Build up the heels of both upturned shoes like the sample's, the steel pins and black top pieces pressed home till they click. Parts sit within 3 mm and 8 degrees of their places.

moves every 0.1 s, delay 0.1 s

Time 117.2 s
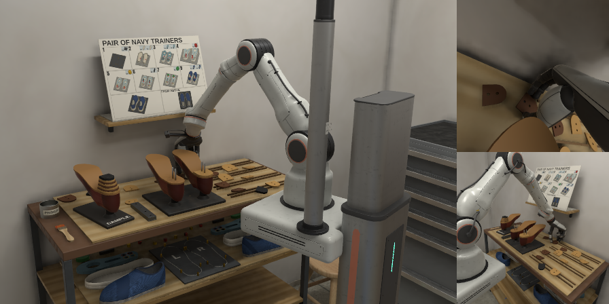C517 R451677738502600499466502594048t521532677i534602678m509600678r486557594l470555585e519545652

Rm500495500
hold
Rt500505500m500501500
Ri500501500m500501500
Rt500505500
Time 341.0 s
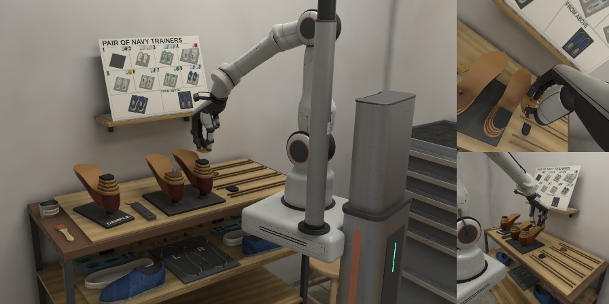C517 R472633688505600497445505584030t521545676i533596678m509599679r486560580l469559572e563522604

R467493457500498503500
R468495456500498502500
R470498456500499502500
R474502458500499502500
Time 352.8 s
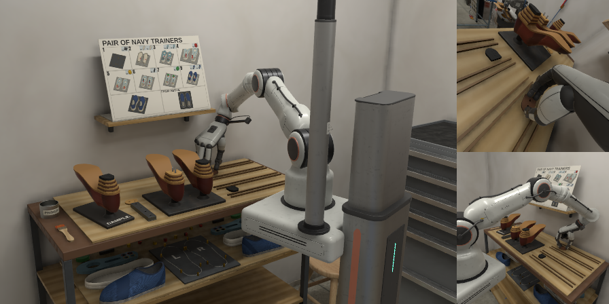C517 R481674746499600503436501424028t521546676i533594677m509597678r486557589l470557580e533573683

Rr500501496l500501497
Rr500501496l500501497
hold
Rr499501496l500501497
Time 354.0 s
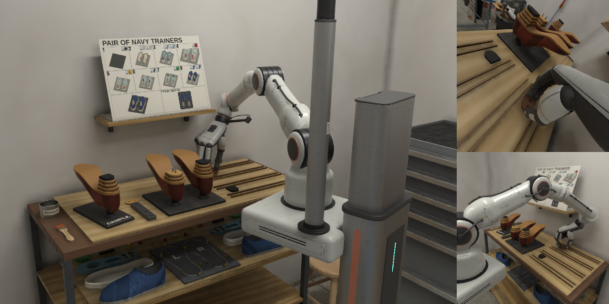C517 R481673745499600503434501425028t521546676i533594677m509597678r486560580l469560572e533571682

R506481476499517502500
R508481469498522503500
R509484464498524504500
R510483462498526503500
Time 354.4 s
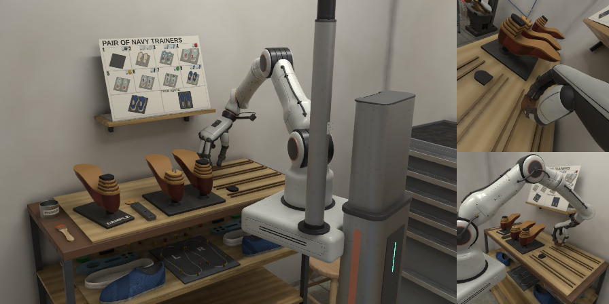C517 R484664732496600501413497451028t521546676i533594677m509597679r486560580l469560572e541549668

R509479461498526503500
R506473463499526502500
R504467466499526501500
R500463467498525500500
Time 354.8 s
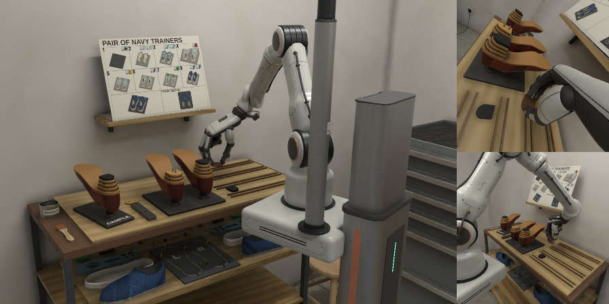C517 R487653716493600502401493490028t521546676i533594677m509597679r486560580l469560572e549531644

R496463467498524500500
R491468468499522499500
R486475469499519498500
R482483472499515498500
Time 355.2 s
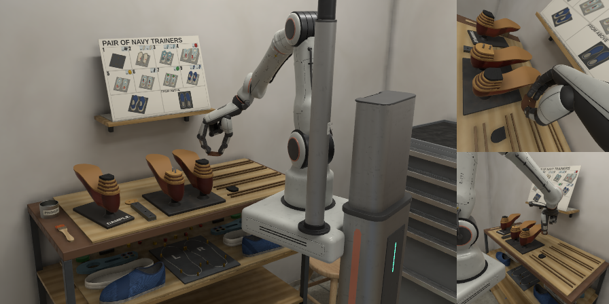C517 R484640704495600502402494521028t521546676i533594677m509597679r486560580l469560572e554524623

R481487474499512499500
R482490477499511499500
R483491479499510499500
R484493481499509500500
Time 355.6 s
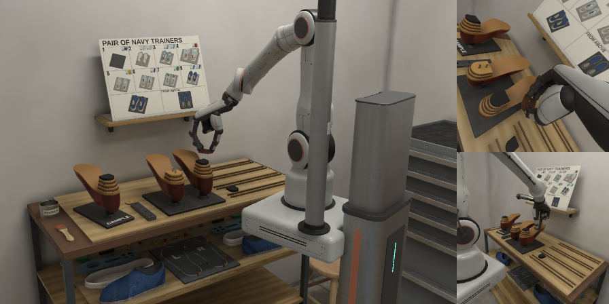C517 R476635693498600502408497540028t521546676i533594677m509597679r486560580l469560572e559522609

R486494483500508500500
R487495484500507500500
R488495485500507500500
R490496485499507500500
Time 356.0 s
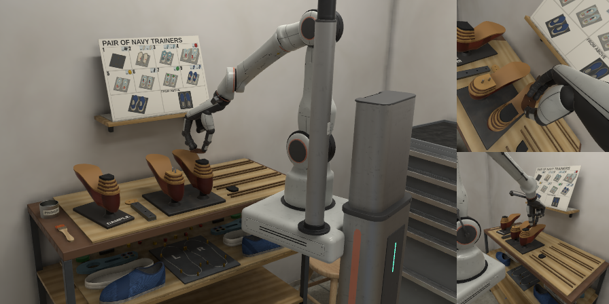C517 R470633686499600502414498551028t521546676i533594677m509597679r486560580l469560572e562522604

R490496486499506500500
R491497487500506500500
R492498487500506500500
R492497486499506500500
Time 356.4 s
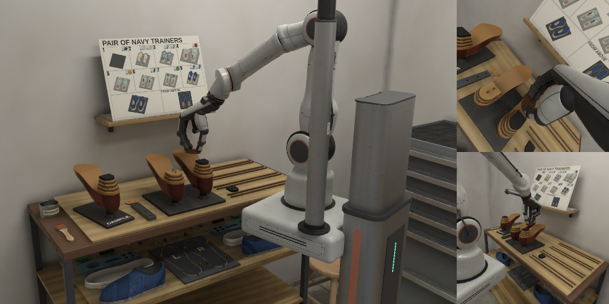C517 R465632680499600502419498559028t521546676i533594677m509597679r486560580l469560572e565522602

R491497486499506500500
R491497486500506500500
R491498485500507500500
R490498484499507500500
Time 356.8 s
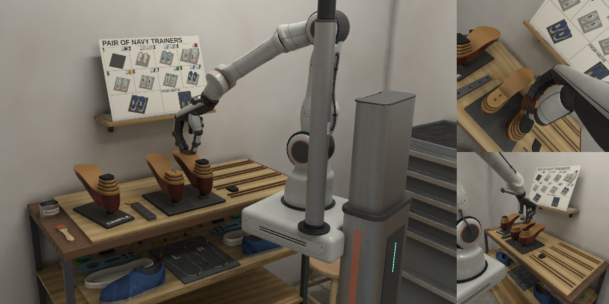C517 R462631673500600501425499566028t521546676i533594677m509597679r486560580l469560572e567522602

R489498483499507500500
R487498480500509500500
R486499477500510500500
R485502476499510500500
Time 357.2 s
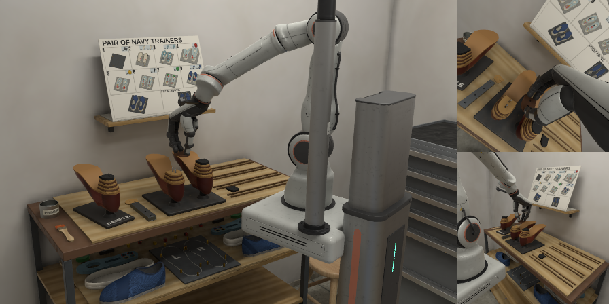C517 R455630664500600501436499576028t521546676i533594677m509597679r486560580l469560572e566522604

R485505477499510500500
R489508482499508500500
R494510490499504500500
R499508496
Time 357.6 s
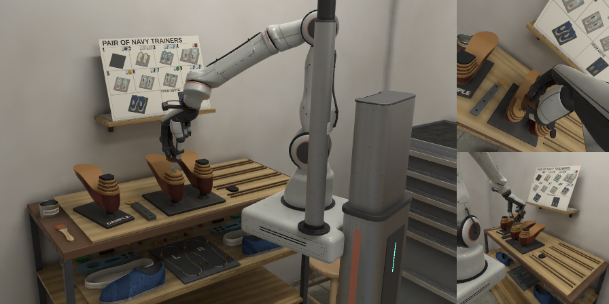C517 R450634656501600501445500583028t521546676i533594677m509597679r486560580l469560572e561522607

hold
hold
hold
hold
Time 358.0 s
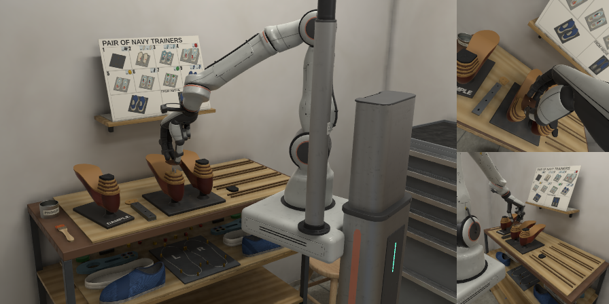C517 R450634656500600500445500583028t521546676i533594677m509597679r486560580l469560572e561522607

R501499500500501500500
R501501500
R500504500
R500507500
R501509500
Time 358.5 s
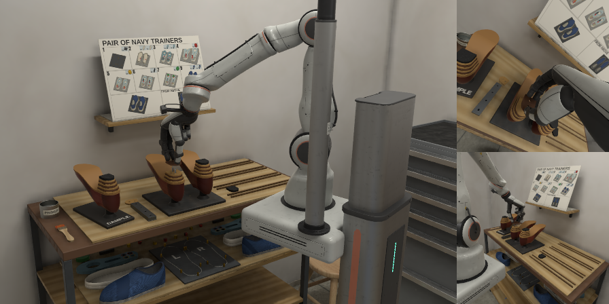C517 R450636655500600500446500584028t521546676i533594677m509597679r486560580l469560572e559522607

R501508500500501501500
R501505502
R501502502
R501502502
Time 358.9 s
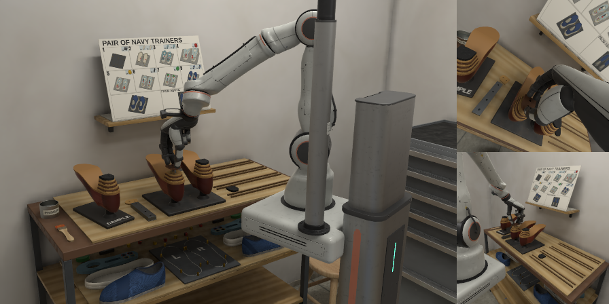C517 R450639656500600500446500584028t521546676i533594677m509597679r486560580l469560572e558522607

R501502501
R501504501
R501504500
R501503500
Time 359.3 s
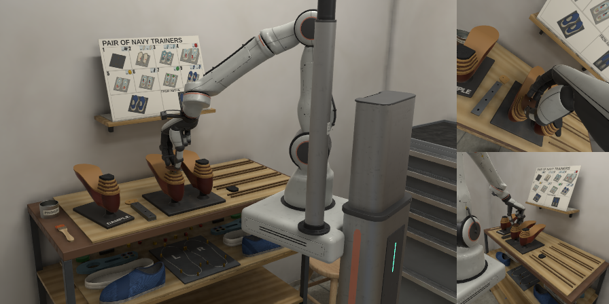C517 R450640656500600500446500584028t521546676i533594677m509597679r486560580l469560572e557522608

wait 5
R501499501
hold
R501499501
hold
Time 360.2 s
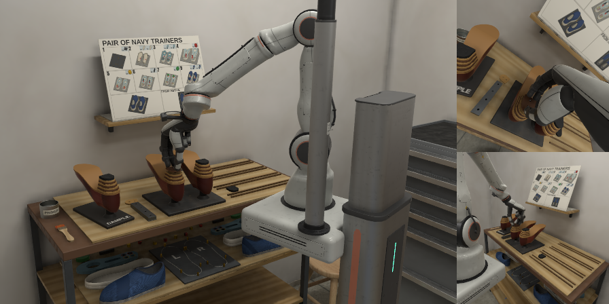C517 R450641656500600500446500584028t521546676i533594677m509597678r486560580l469560572e557522608

hold
R501502501
R501504501
R501505501
R502504501r499501500
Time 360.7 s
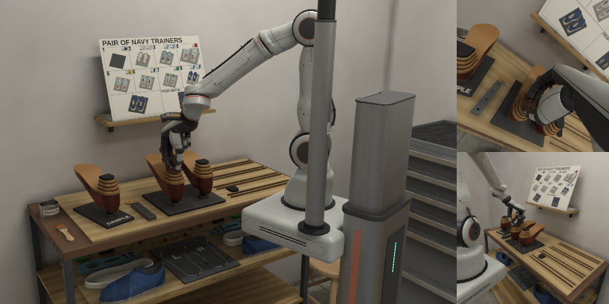C517 R450642656500600500446500584028t521545676i533594677m509596678r486560580l469560572e556522608

Rt501505498i499500500m500495498r500499502l501499502
Rt500496500i500503501m500499499r500498505l502496505
Rt500490500i500505501m500502499r500497511l501498507
R501500500t499488501i501505501r500498507l500498505
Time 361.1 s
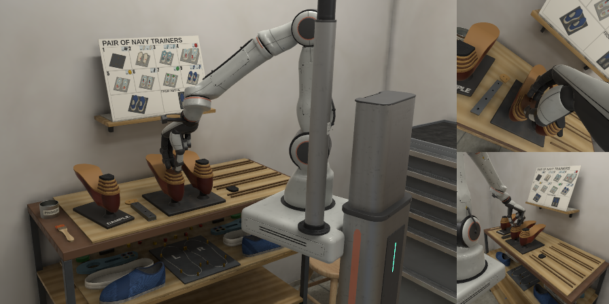C517 R450643657500600500446500584032t522543676i533596678m509596678r486558585l470557577e556522608

Rt499489501l500499503
Rr500500503l500500502
Rt500499500l500500502
Rt501501500r500500503l500500502
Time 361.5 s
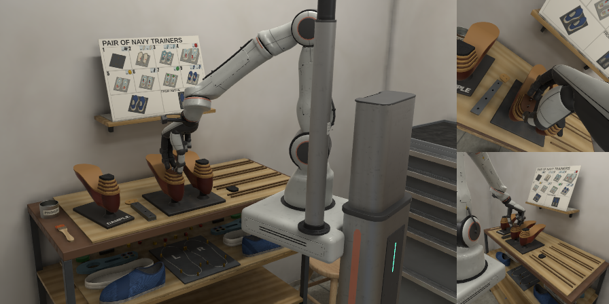C517 R450643656500600500446500584045t521532677i534599678m509598677r486557591l469557581e556522608

Rr500500503l500500502
Rl501500502
Rt500501500l501500502
hold
Rl501499501
hold
R501498500
R501493500500499500500
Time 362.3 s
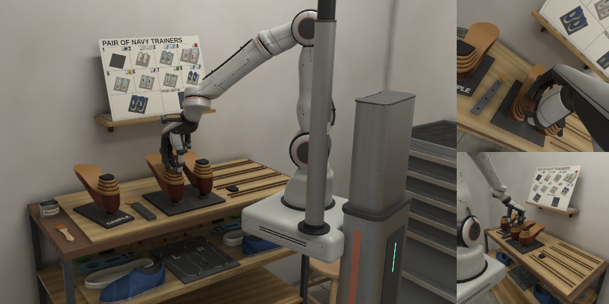C517 R450643656500600500446500584043t521534677i534599678m509598677r486557594l470555584e556522608

R499487500500498500500t500503500i500497500m500498501
R492483498500491500500t500503499i500498499m499500500r500500499
R484485495500484499500t500507498i499496499m499497499r500500497l500500498
R477492495500481499500t500501500i500499500m500499500r500500499l500500501
